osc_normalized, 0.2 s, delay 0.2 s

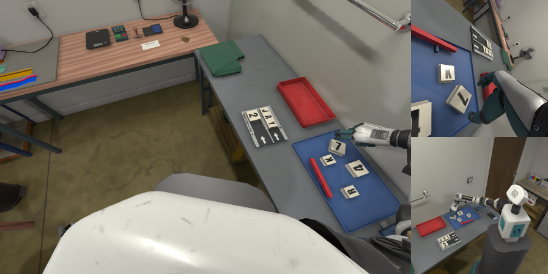R 449 -542 81, 33 -9 -94, 27 96 0, 68, tips 15 6 124, 23 88 125, 6 89 125, -10 40 66, -22 39 59. Base. Head 10 62. Camera 67 5 683, 44 9 -89, 17 -98 -1

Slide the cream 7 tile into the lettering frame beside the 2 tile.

[-0.001, -0.010, -0.156, 0.002, 0.000, -0.007, -0.40, 0.000, 0.000, 0.000, 0.000, 0.000, 0.000, 0.000, 0.000, 0.000, 0.000, 0.000, 0.000, 0.000, 0.000, 0.000, 0.000, 0.000, 0.000, 0.000, 0.000]
